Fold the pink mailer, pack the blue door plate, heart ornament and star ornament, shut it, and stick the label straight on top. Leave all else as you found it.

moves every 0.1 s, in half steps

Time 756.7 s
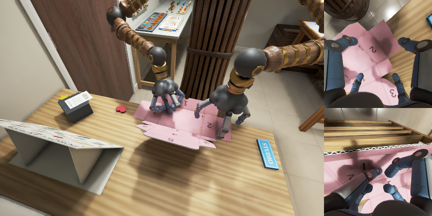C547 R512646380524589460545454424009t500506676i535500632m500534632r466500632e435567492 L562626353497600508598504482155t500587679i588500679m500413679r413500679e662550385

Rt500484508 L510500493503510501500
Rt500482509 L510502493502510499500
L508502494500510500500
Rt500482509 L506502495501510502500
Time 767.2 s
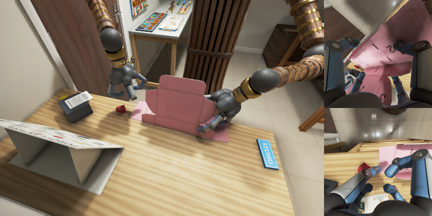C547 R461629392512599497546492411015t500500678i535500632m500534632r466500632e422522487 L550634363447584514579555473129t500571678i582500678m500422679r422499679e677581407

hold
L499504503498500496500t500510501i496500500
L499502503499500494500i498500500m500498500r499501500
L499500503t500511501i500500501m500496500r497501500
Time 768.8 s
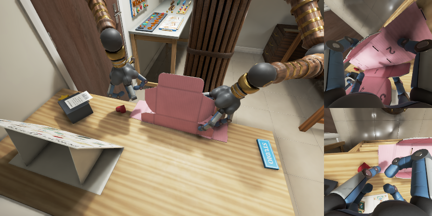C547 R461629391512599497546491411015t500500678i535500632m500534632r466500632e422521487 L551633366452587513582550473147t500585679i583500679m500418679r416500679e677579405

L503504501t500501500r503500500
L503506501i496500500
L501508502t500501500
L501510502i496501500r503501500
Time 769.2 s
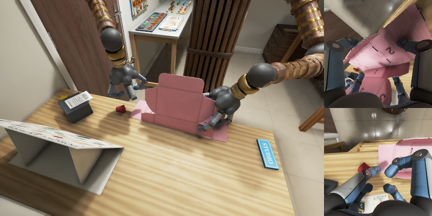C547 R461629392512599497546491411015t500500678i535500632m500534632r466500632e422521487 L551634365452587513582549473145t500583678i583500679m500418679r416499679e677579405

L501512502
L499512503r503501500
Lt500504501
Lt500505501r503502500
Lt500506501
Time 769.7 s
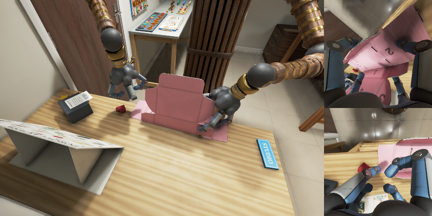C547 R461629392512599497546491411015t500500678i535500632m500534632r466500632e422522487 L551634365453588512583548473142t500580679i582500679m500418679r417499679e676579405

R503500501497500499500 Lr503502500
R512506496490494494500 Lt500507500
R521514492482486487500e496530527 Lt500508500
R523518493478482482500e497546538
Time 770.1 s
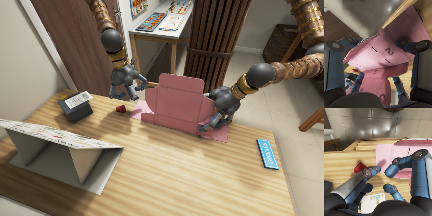C547 R464631390517598491549483415015t500500678i535500632m500534632r466500632e421525490 L551634365454588512583548473142t500580679i582500679m500418679r417500679e676579405

R521520494476482483500e498554544 Lt500509500
R519522493476482483500 Lr503501501
R515526495476482483500 Lt500510500
R512530496482486487500
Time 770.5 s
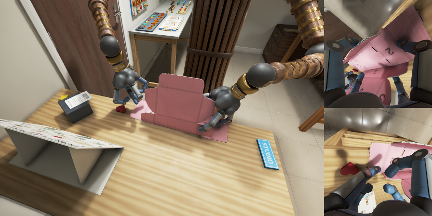C547 R468635388530593479556465425015t500500678i535500632m500534632r466500632e421537500 L551634365453588512583548473143t500580679i582500679m500418679r417500679e676579405

R508534498488490490500 Lt500510500
R504536500493496495500 Lt500511500i497500500
R503536501e508524498 Lt500513500i499500500m500497500r501500500
R501528502 Lt500514500
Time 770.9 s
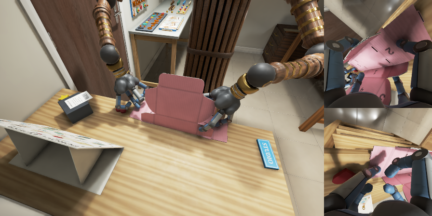C547 R469643388537589473558455432015t500500678i535500632m500534632r466500632e423545503 L551634365453588512583548473143t500581679i583501679m500418679r417501679e676579405

R503520501 L499508503t500514499i500499500m500498500r501500500
R503512501t500499501 L499504503t500515499r501500500
L499502503r500499500
L498500501t500515498r500499500e497496495
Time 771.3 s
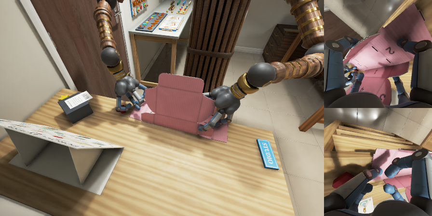C547 R469646388537589473558455432008t500507674i535500632m500534632r466500632e424547503 L551634365453587513583549473148t500583680i584501679m500416679r417501679e676579405

Rt500492505 L496502497r500499500
Rt500490506 L491504496i499498501
Rt500488507 L487504496r499500500
Rt500487507 L485504497t500509499
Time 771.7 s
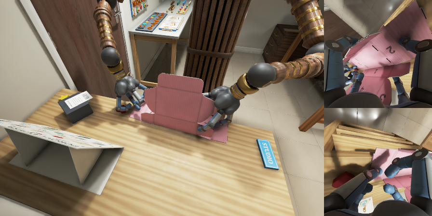C547 R469646388537589473558455432009t500506675i535500632m500534632r466500632e424547503 L550633364452587513583550473154t500589679i587501679m500416679r416500679e675578404

Rt500486507 L483506497t500507499i496497500
Rt500486508 L482508496t500501500i498498500m500501500r501500500
Rt500485508 L481508498t500492500i493499500m500507500r507500500
L483510502t500486501i487499501m500513500r513500500
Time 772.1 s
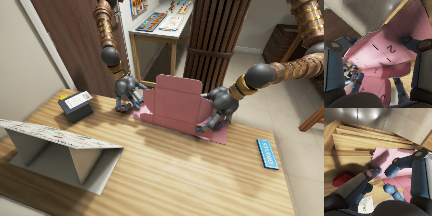C547 R469645388537589472558455432011t500504677i535500632m500534632r466500632e424546503 L548633363452587513583550473153t500590678i587501679m500417679r416500679e673577403

Rt500484508 L486510503t500484501i482499501m500516500r517500500
L489508505t500491501i488499501m500508501r512499501
L490510507t500495500i495500500m500499500r506500500
L488512508t500497500i499500500m500493500r502500500
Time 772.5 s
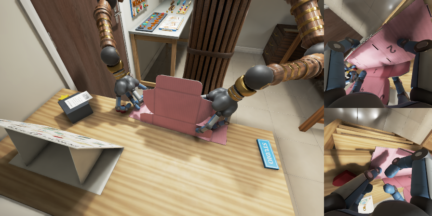C547 R468645387537589472558455432011t500503677i535500632m500534632r466500632e423546503 L547634362452587513582550473134t500583679i580500679m500430679r421500679e673578403

R505510502t500484507 L488514508t500499501i501500500m500492500r501500500
R505494502 Lt500500501i502500500m500493500r499500500
R505476502t500483508 Lt500501501i501500500m500495500
R502464504506502504500t500485507 Lm500496500r499501500
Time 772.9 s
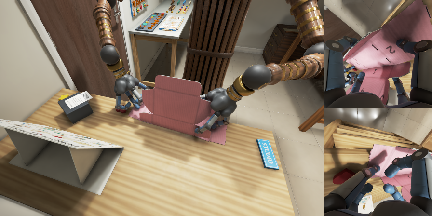C547 R469642387537589473558455432022t500493682i535500632m500534632r466500632e423545503 L546634363453587512583548472140t500581679i586500679m500421679r418499679e672577402

R496456505511508508500e490450476 Lt500504500i499500500m500497500
R488456504517514512500t500505498 Li499500500
R483464506521516514500t500511495 Lm500498499
R475470508524516517500t500512495 Li499500500
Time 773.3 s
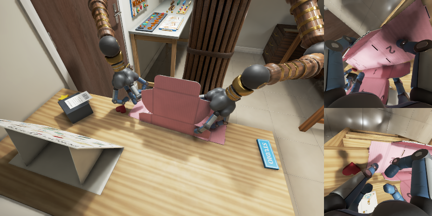C547 R466634389527594480555468423023t500491683i535500632m500534632r466500632e421533498 L546634363453588512583548472143t500581678i588500679m500418679r417500679e672577402

R471472508524518517500t500508496 Lr500501500
R466476508524518517500 Lm500499500
R467480510522516516500e507452452
R479486506514510511500e507472465
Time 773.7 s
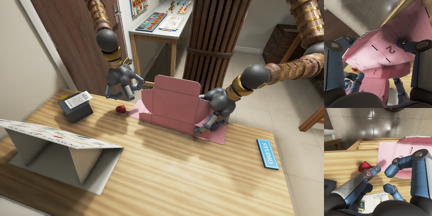C547 R459630391515599493547486413015t500499679i535500632m500534632r466500632e421522489 L546634363454588512583548472144t500581678i588500679m500417679r417500679e672577402

Re504490482
R501500502501500502500
hold
R509494504 L497508504505500504500
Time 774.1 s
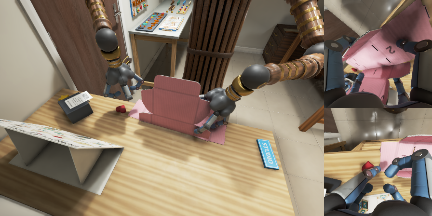C547 R457629391512599496545491411015t500500679i535500632m500534632r466500632e422520487 L546634363454588512583548472144t500581678i588500679m500417679r417500679e672577402

R538476521493498495500 L501504502513504509500
R568456537487498491500 L506500499522510516500i498500500
R584450545483498488500 L508498498526510520500
R588456541484498486500e490500550 L509496495529510521500
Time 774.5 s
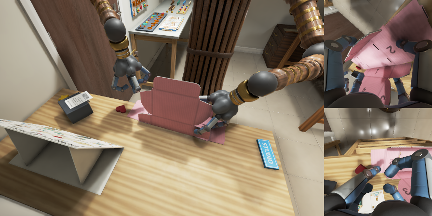C547 R469622398517598488545482413015t500499679i535500632m500534632r466500632e419519497 L547633362449583524578556473144t500580678i589500679m500417679r415501679e671578402

R587466530484496486500 L509498495529512521500
R586474519483496488500 L507498496528510519500
R587494503479498490500 L505500497522508516500
R586516488475498495500 L502502504515506512500
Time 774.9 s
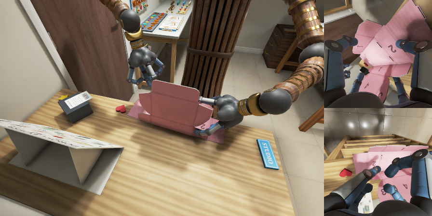C547 R488617401525594476545467417015t500499679i535500632m500534632r466500632e418523504 L549631361444572541571568479143t500580678i587500679m500417679r414500679e667578401

R588534480471498497500e512570489
R586542474472500498500e520586486 L498506505504500507500
R569546467482502500500
R544550459492506502500
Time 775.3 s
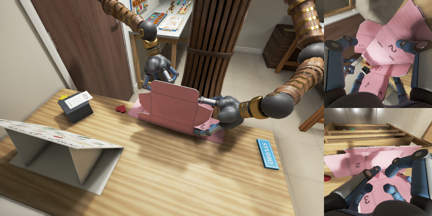C547 R503624395526588460545453424015t500499679i535500632m500534632r466500632e422539501 L549631361443570544569569480143t500580678i587500679m500417679r414500679e666578401

R526554451499508503500
R517554449504508503500
R508550458504506503500
R501546470502504504500
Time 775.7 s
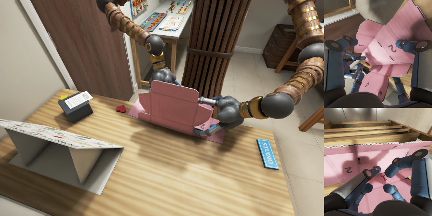C547 R509637384522589460542454422015t500499679i535500632m500534632r466500632e428549490 L549631361443570544569569480143t500579678i587500679m500417679r414500679e666578401

R498542483501502502500e513518478
R497536490
R498528496 L498506505
R500522500
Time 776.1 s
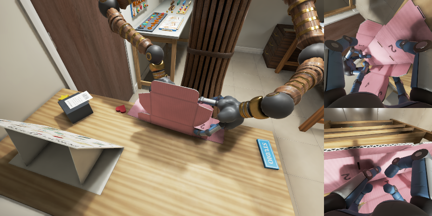C547 R508644381521589460541455421014t500500678i535500632m500534632r466500632e430553487 L549631361443570544569569480143t500579678i587500679m500417679r414500679e666578401

R501514502 L498502505
R500510500t500494503 L498496505
Rt500492505 L497494504
R502506499t500490506 L496494502
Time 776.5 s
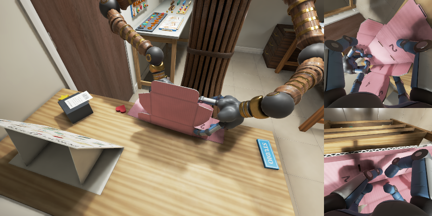C547 R508646381522589460541454421008t500507674i535500632m500534632r466500632e430554488 L549630361443569544569570480146t500582679i587500679m500417679r414502679e666578401

Rt500489506 L493494499502502504500
Rt500491505 L489496496501504502500
Rt500489506 L484498495501506502500
Rt500486508 L484500495499506503500
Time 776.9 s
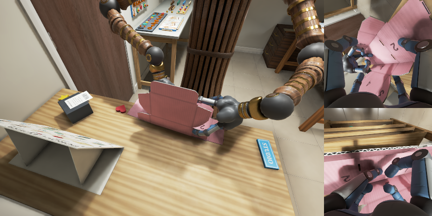C547 R508646381521589460541454421008t500507675i535500632m500534632r466500632e430554488 L547629360443569545568570480150t500586678i587500679m500417679r414502679e663576399

Rt500485508 L487502497
L491506500500504504500
Rt500482508 L494510501e487498496
Rt500484508 L492514502
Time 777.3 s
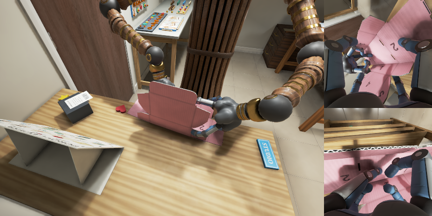C547 R507646381521589459541454421009t500506676i535500632m500534632r466500632e430554488 L546629359445569547569569479150t500587678i587500679m500417679r414501679e661574398

Rt500482509 L493514504
Rt500484508 L493514504
Rt500483509
Rt500482509
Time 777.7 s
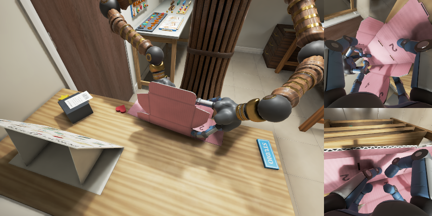C547 R507645381521589459541454421011t500504676i535500632m500534632r466500632e430554488 L546630359446570546570568478147t500583678i587500679m500417679r414500679e660574397

hold
Rt500479510
Rt500479510
Rt500478510 L489508505497504504500
Rt500477510 L488508506495504498500
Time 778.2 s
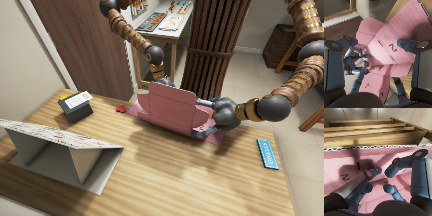C547 R508645380521589459541454422011t500503676i535500632m500534632r466500632e430554488 L546630359448572546571566478147t500583678i587500679m500417679r414500679e660573396

L489504505493502495500
Rt500479510 L491502505493502495500
Rt500478511 L494498505492504493500
L496496506493502490500
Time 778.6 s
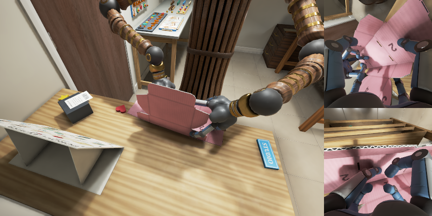C547 R508645380522589459541454422012t500503676i535500632m500534632r466500632e430554488 L544631359453577543576560475148t500585679i587500679m500417679r414501679e658571395

Li498500500m500499500r501499500
Rt500475511 L497496504499502498500
Rt500474511 Lr503499500
Rt500473511 Lm500499500
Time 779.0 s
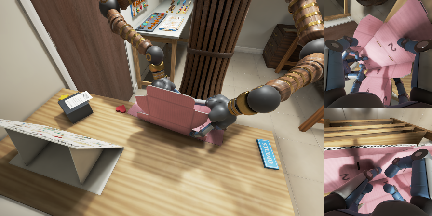C547 R508645380522589459541454422012t500503677i535500632m500534632r466500632e430554488 L544631359455579541578557474149t500585679i586500679m500416679r413501678e658570394

Lt500497500i497500500m500503500r502499500
L497494504501504502500t500495500i494500500m500505500r501499500
Rt500475511 L495492503504506507500m500505500
Rt500476511 L494492501505506509500i494500500m500505500
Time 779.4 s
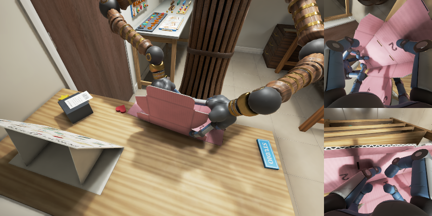C547 R508645380522589459541454422013t500502677i535500632m500534632r466500632e430554488 L544631359454578543576559474142t500581679i582500679m500419679r413501678e657571394

L496494500506506508500t500499500m500503500
L496492500507506510500t500499500
Rt500474511 L496494500507506510500t500502500i498500500m500502500r504500501
Rt500475511 L498496501504504507500t500501500i503500500m500497500r508500501e487496496
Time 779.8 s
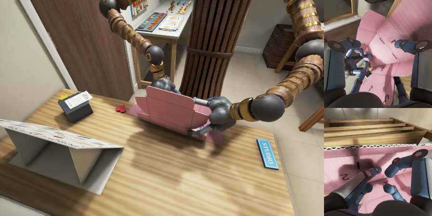C547 R508645380522589459541453422012t500502677i535500632m500534632r466500632e430554488 L542629359450572549571566475138t500580679i577500679m500422679r413500678e654572395

Rt500474511 L498498501503502505500r509500501
L501498502502502504500r509499500
Lr509498500
hold
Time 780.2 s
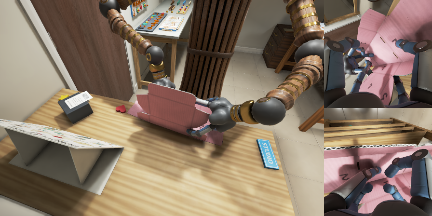C547 R508645380522589459541453422013t500502677i535500632m500534632r466500632e430554488 L542629359448569551568569475141t500581679i580500679m500420679r418501679e654571395

Rt500475511
Lr506498500
Rt500476511
hold
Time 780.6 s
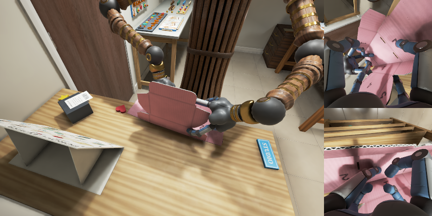C547 R508645380522589459541453422013t500502677i535500632m500534632r466500632e430554488 L542629359449569551568569475141t500581679i580500679m500420679r420500679e654571395

Lr505498500
Lt500501500i502500500m500498500r503498501
Rt500475511 L503500501503500501500
L504500498504498503500r502498501
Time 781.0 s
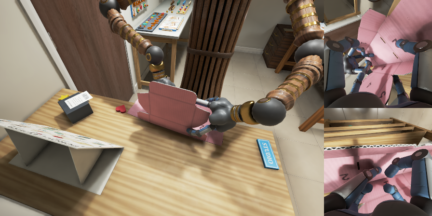C547 R508645380522589459541453422012t500503677i535500632m500534632r466500632e430554488 L542629359448568552568570476143t500581679i581500679m500418679r420499679e654571395

Rt500474511 L504504498t500501500
L504508498501500502500r501499500
L503510501
Rt500473511 L503512501503500501500r501501500
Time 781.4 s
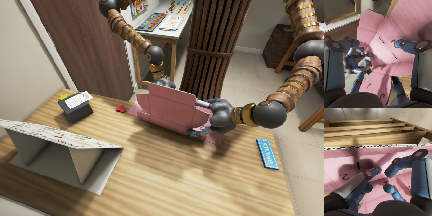C547 R508645380522588459541453422012t500502677i535500632m500534632r466500632e430554488 L542630358447567552567571477142t500580679i582500679m500418679r419497679e653572395

L501512502r501502500
R503512505 L500510504r501503500
R503502505t500476511 L498510505t500505500r501503500
R501488506503502501500t500478510 Lt500507500r501503500
